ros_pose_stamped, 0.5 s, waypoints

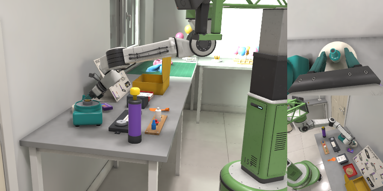R 783 -493 61, 72 -26 -64, -35 -94 0, 58. Base. Camera 989 1174 537, -31 -92 -26, -95 32 1
pose: {position: {x: 0.7828, y: -0.4928, z: 0.0611}, orientation: {x: 0.891, y: -0.160, z: 0.418, w: 0.073}}
gripper: {position: 0.0582}
base: {forward: 0.0000, left: 0.0000, turn_left: 0.000}

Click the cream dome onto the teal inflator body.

pose: {position: {x: 0.7831, y: -0.4928, z: 0.0610}, orientation: {x: 0.892, y: -0.159, z: 0.417, w: 0.075}}
gripper: {position: 0.0182}
